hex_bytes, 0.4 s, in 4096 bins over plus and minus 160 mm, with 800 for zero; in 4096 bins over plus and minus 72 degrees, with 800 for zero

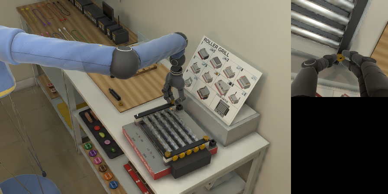R 149 1142 1375, -2 100 2, -71 -3 70, 12, tips 0 -17 175, 15 16 177, -15 17 177. Base. Camera 2160, 0 63 78, 100 0 0

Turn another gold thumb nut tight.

81D80C8007FF7E3C92FFF8007F0803800800800800817803800800800
